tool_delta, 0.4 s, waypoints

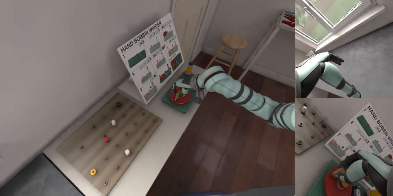R 157 528 426, -2 100 7, -75 -6 66, 9, tips 13 28 104, 21 49 105, 6 51 105. L -112 294 -304, 0 100 0, 100 0 8, 81, tips 13 10 103, 18 -89 104, 3 -90 105. Base. Camera 612, 2 79 61, 100 -3 0

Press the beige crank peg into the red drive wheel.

R500499514500500500491t504529486i496485493m499486493 L500500500500500500500
